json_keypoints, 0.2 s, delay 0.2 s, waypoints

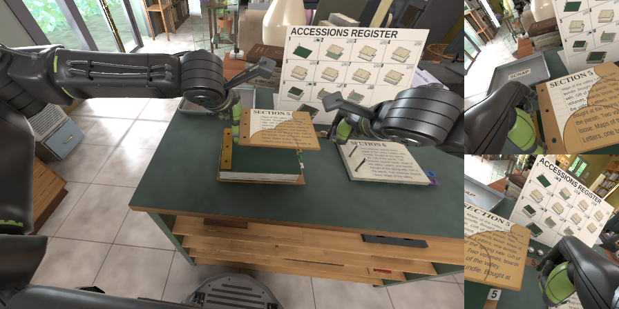R 467 -196 111, 19 10 -98, 97 -19 16, 0, tips 21 44 80, 16 55 126, 6 44 75, -10 40 66, -20 34 61. L 486 32 113, 4 -32 -95, -99 -17 2, 57, tips -3 0 122, 11 -100 124, 6 -44 71, -10 -40 63, -21 -39 57. Base. Head 7 49. Camera 101 11 435, 65 8 -75, 12 -99 0
{"right": {"points": [444.9, -208.2, 228.1, 457.5, -194.1, 109.2, 476.9, -197.9, 112.5], "thumb": [21.1, 44.1, 80.2], "index": [16.0, 55.0, 126.5], "middle": [6.0, 43.6, 74.6], "ring": [-10.3, 39.9, 65.9], "little": [-20.5, 34.3, 60.8]}, "left": {"points": [481.2, 70.3, 226.1, 447.7, 25.3, 113.3, 523.3, 38.1, 111.8], "thumb": [-3.0, -0.1, 121.5], "index": [10.8, -99.8, 124.2], "middle": [6.0, -43.8, 71.3], "ring": [-9.6, -39.9, 63.2], "little": [-21.2, -39.4, 56.7]}, "base": [0.0, 0.0, 0.000], "head": [0.121, 0.852]}

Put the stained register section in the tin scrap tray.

{"right": {"points": [442.0, -201.2, 228.4, 455.7, -185.2, 109.8, 475.1, -188.5, 113.3], "thumb": [21.0, 43.9, 79.9], "index": [17.3, 48.7, 124.6], "middle": [5.8, 43.1, 74.0], "ring": [-10.1, 40.1, 66.3], "little": [-20.2, 34.2, 60.8]}, "left": {"points": [478.9, 62.6, 227.0, 447.5, 16.7, 114.7, 519.2, 28.1, 113.5], "thumb": [15.0, -1.3, 124.5], "index": [14.8, -94.3, 126.0], "middle": [6.0, -43.7, 71.4], "ring": [-9.6, -40.0, 63.1], "little": [-20.6, -39.6, 57.5]}, "base": [0.2, 66.0, -0.001]}
